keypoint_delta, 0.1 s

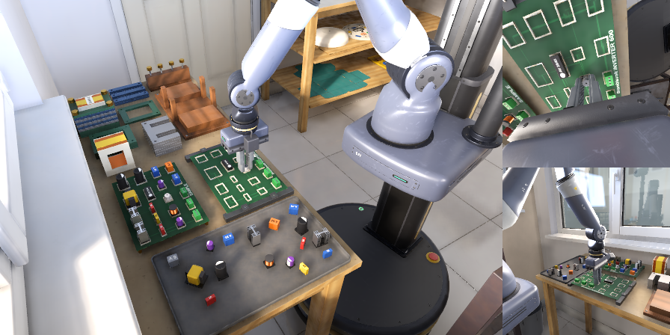R -27 621 717, -1 100 0, 87 1 49, 12. Base. Camera 655, -1 66 75, 100 2 0

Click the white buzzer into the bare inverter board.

R500501499512501507491500496 B500500500
